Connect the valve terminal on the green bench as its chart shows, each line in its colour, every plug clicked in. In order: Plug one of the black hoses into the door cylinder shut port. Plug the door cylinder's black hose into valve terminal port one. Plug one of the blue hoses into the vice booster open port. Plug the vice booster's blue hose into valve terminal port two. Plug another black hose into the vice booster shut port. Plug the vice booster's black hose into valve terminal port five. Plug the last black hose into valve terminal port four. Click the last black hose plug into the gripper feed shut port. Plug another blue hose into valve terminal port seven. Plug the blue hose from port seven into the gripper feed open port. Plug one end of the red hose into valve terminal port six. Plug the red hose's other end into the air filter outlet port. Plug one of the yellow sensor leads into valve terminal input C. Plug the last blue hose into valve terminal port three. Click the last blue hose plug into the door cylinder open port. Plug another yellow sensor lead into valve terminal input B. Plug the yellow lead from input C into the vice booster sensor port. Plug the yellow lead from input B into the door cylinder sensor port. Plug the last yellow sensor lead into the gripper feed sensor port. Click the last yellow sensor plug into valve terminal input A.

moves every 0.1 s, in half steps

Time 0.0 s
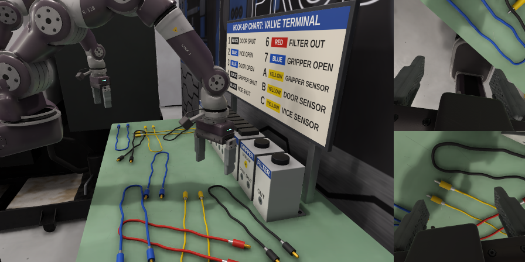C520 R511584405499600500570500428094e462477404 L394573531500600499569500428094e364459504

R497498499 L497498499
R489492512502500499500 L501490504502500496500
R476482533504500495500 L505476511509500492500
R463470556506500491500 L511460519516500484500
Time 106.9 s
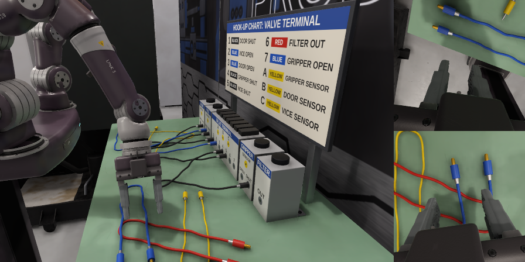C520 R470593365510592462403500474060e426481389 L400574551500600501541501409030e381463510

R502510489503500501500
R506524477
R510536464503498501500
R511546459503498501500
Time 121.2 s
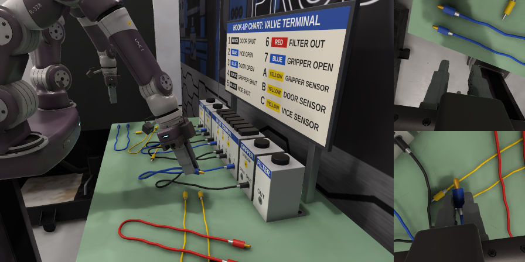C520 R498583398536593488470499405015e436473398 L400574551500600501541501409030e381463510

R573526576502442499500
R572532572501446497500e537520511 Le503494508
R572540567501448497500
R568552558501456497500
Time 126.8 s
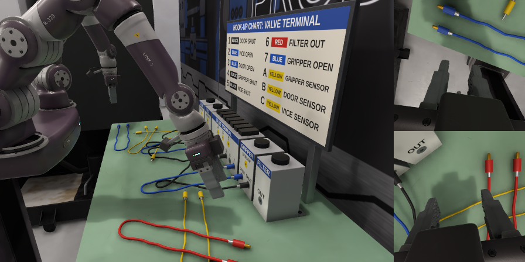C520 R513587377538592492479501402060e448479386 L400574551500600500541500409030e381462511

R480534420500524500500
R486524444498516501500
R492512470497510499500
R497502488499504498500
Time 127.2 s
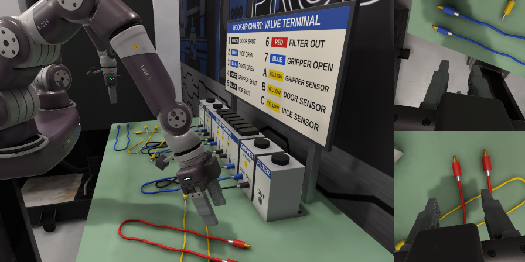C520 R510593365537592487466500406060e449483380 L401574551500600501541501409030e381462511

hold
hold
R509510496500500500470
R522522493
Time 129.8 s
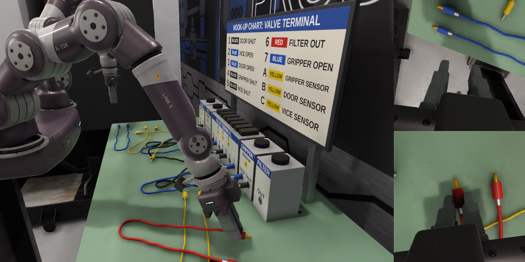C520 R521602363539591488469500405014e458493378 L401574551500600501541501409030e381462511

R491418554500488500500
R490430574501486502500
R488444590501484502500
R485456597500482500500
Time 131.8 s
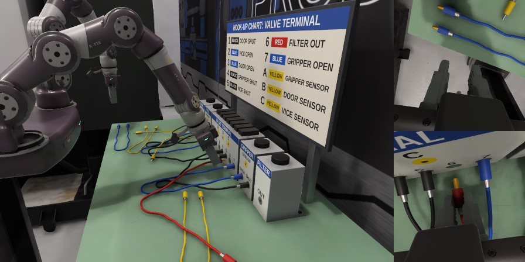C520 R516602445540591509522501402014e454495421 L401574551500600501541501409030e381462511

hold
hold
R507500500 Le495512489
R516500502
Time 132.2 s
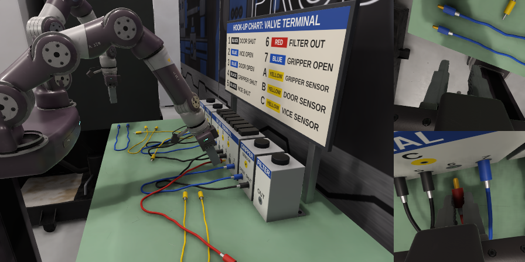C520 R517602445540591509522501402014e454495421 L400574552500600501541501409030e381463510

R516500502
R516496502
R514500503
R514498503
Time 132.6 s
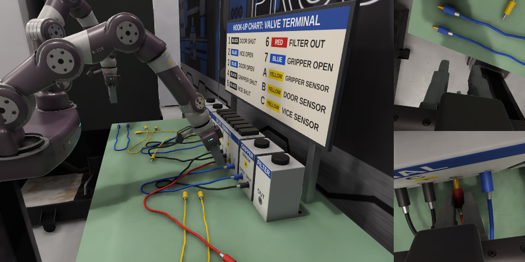C520 R520603446540591509522501402014e455498421 L401574551500600501541500409030e380464509

hold
hold
R502496499501498497500
hold
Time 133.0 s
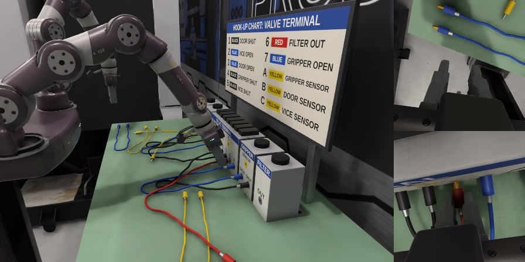C520 R521603446539592509522500402014e456498421 L400574551500600501541500409030e380464509

hold
R513498501
R522498504
R521498503
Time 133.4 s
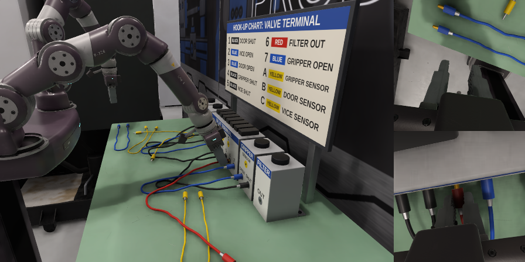C520 R522603446539592509522500403015e456500421 L400574551500600501541500409030e380464509

R521496503
hold
hold
R503496501
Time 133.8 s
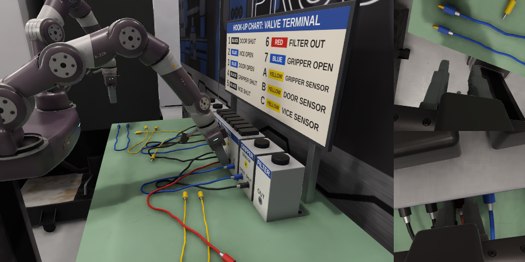C520 R523603447539592509522500403014e457501421 L400574551500600501541500409030e381464509

R494496499
hold
R497496499500500500515
R499496498500500500513
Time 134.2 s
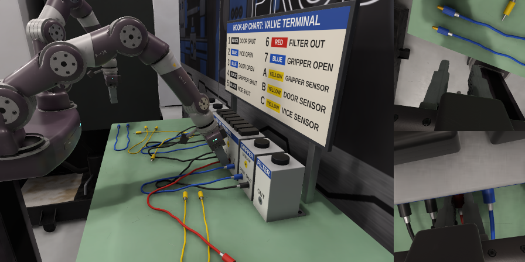C520 R523603447540591509522500402022e456500421 L401574551500600501541500409030e381464509

hold
hold
hold
hold
hold
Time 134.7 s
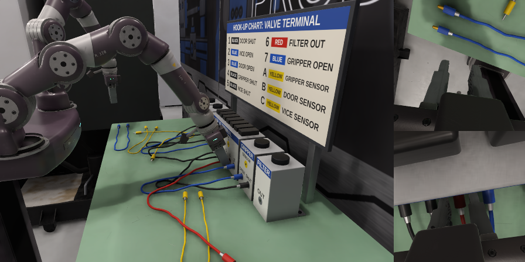C520 R523603447540591509522500402027e456500421 L401574551500600500541500409030e380464509

R485480496500502500503
R473458489500504500500
R464440469500512500500
R462436446500520500500
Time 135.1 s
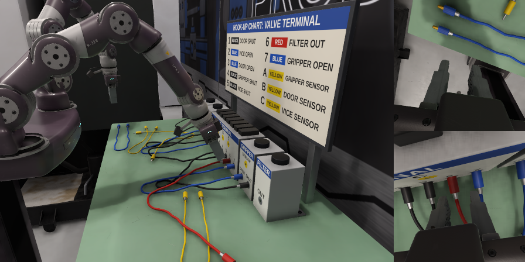C520 R518594442541591507516500401030e452492419 L400574551500600500541500409030e380464509

R470442424501526502500
R478456406499530503530
R484466397499534503500
R486474394499536503500
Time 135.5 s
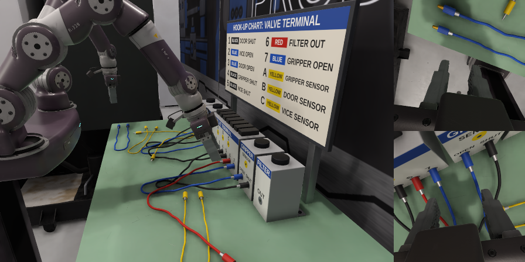C520 R514585423540591499494501400060e446481411 L401574551500600500541500409030e381464509

R485480392498538501500
R485486392498538501500
R485492392498536501500
R484498390498536501500
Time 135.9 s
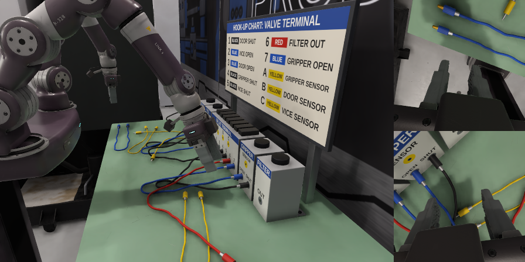C520 R512583401538592488469501405060e444478401 L400574551500600500541500409030e381464509

R484504390498538501500
R484510390500538500500
R483516393500536500500
R485522395499536503500
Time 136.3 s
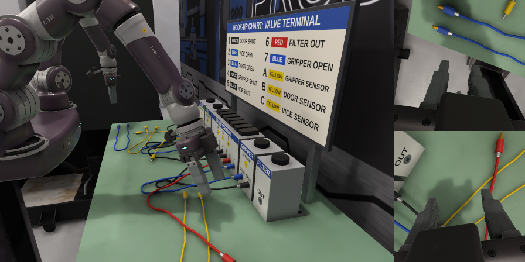C520 R509586379533592479445501416060e445478392 L401574551500600500541500409030e381464509

R483528396499536503500
R485532402498534501500
R487526420499526498500
R489518445499520498500
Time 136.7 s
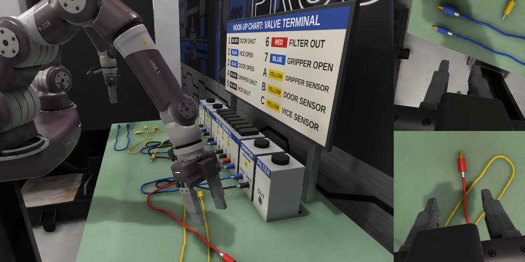C520 R507592361527592473429501430060e448483384 L401574551500600501541500409030e381464509

R493508471
hold
R499498498
R499498498
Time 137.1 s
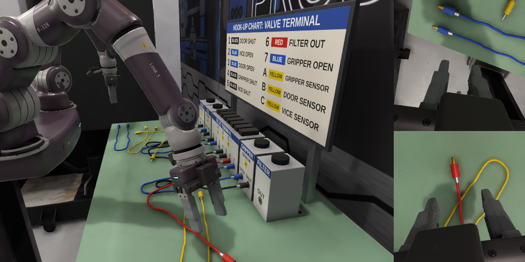C520 R506593359527592472427500432060e449484382 L401574551500600501541501409030e381464509

R501500497500500500470
R506510491
R515522483500502500500
R524536474
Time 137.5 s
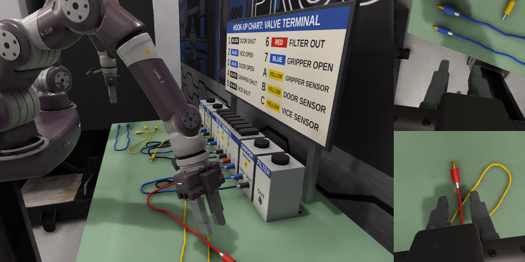C520 R509596357526592472426500433030e451487381 L401574551500600501541500409030e381464509

R530546470499502498500
R525554473
R518556481
R509544489498500497500
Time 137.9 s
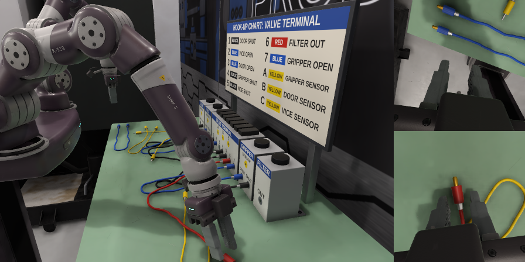C520 R514608352526592471425500433030e457498377 L401574551500600501541501409030e380464509

R502528496e515522497 Le500502500
R498512501499500498500e510508501
R498506501
hold
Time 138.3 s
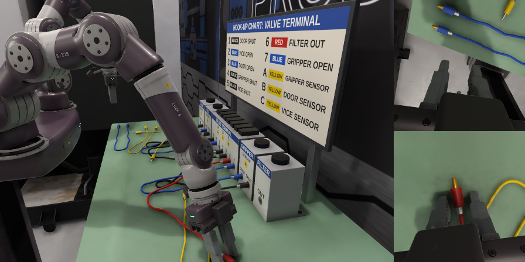C520 R514611352527592470425500433031e459501377 L400574551500600501541500409030e380464509

hold
R498500501
R499498503500500500470
hold
hold
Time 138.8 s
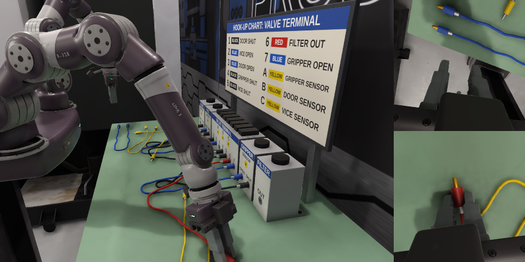C520 R514611352527592470425500433015e459501377 L401574551500600501541501409030e380464509

hold
R497494499
R496474501506498506500
R494448502512496511500
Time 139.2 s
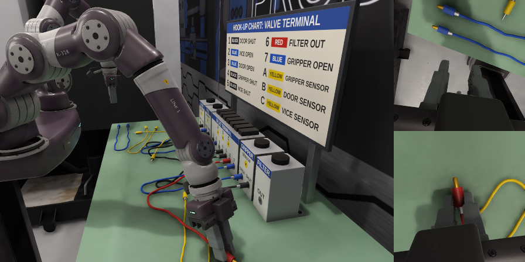C520 R514607352525593473426500433015e459499377 L401574551500600501541501409030e380464509

R487422509518490517500
R477406520521480520500
R464408539517460518500
R454422553512444514500
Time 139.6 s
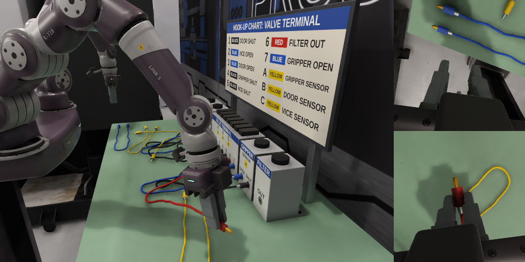C520 R508589358517598487442500419015e452485376 L401574551500600501541501409030e380464509

R459448561507436510500
R475472567503432505500
R508498572499432496500
R537514574498436487500
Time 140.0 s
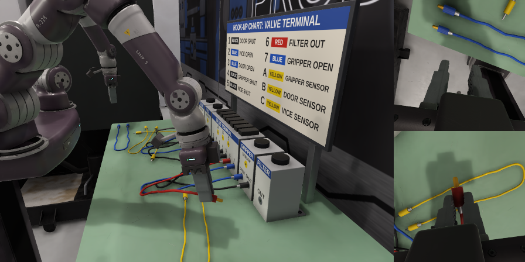C520 R506585372521598497486500401015e447478381 L400574551500600501541501409030e380464509

R567526571499446477500
R582536565501456473500
R583550552503464476500
R577558540504472481500
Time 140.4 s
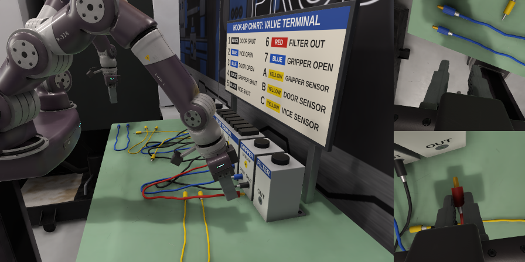C520 R522595385535594506517500401015e455487385 L401574551500600501541500409030e380464509

R557554524503484486500
R535542513500492493500
R515522504
hold
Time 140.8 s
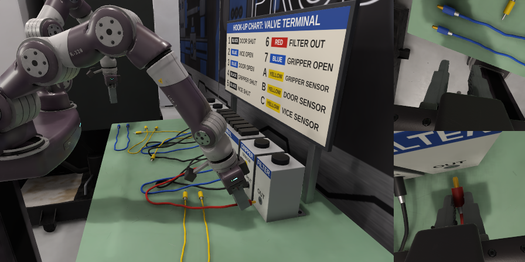C520 R529603387538592509522500402015e461497386 L401574551500600501541501409030e380464509

hold
hold
R507496503
R514496507
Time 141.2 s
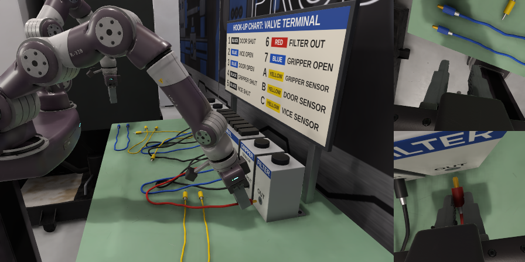C520 R530602388538592509522500402015e461497386 L401574551500600501541501409030e380464509

R514496507
R514498503
R514498503
R512498504
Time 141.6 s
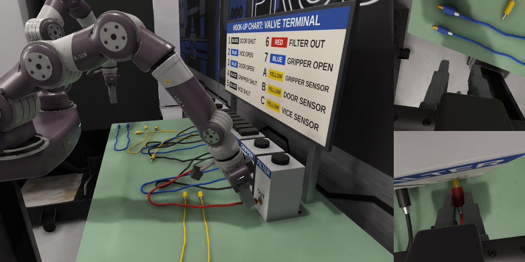C520 R533603389538592508522500402015e462499387 L401574551500600501541501409030e380464509

R508496502
R506496501
hold
hold
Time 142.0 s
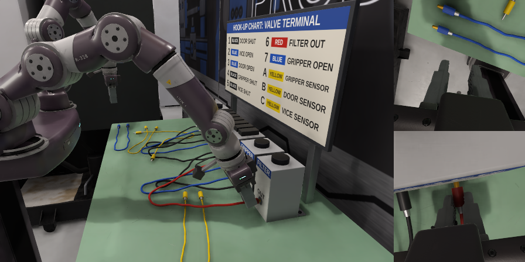C520 R534603389538592508522500402015e463500387 L401574551500600501541501409030e380464509

R511498502
R521498505
R522498504
R522498504
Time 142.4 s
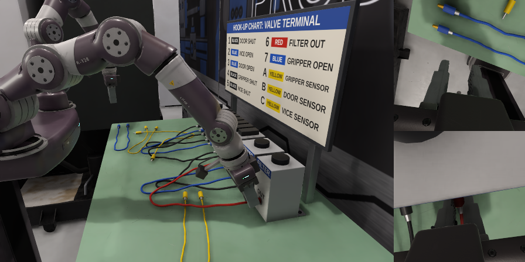C520 R536603389537593508522500402015e464502387 L400574551500600501541500409030e380464509

R518498505
hold
hold
hold
R506498501
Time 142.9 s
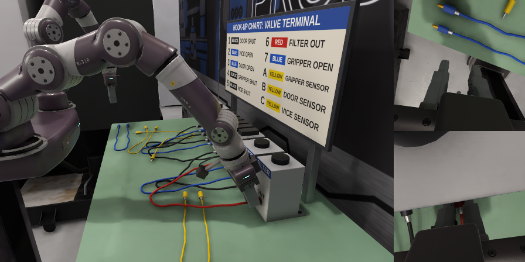C520 R536603389537593508522500402015e464503387 L400574551500600501541501409030e380464509

R496498498
hold
R498496501502500499515
R501496502502500499512
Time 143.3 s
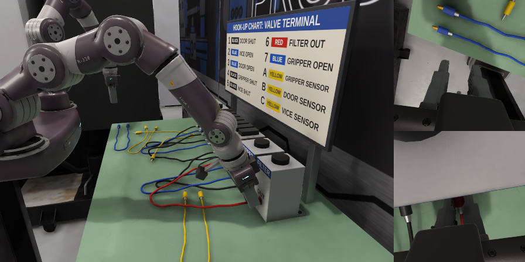C520 R536603389538592509522500402016e464501387 L401574551500600501541501409030e380464509

hold
R497498499500500500500
hold
hold
hold
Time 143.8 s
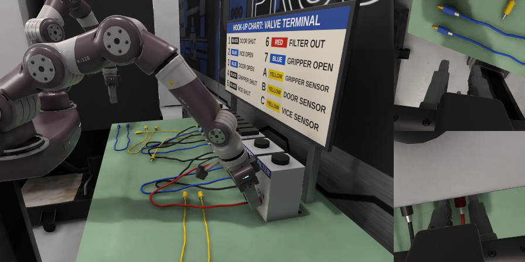C520 R536603390538592509522500402027e463501387 L401574551500600501541501409030e380464509

R486478497500500500503 L513504484501514497530
R470456491 L531508467503530493500
R449440481501502504500 L546512450502546489500
R433432473498502508500 L556516436503558486500
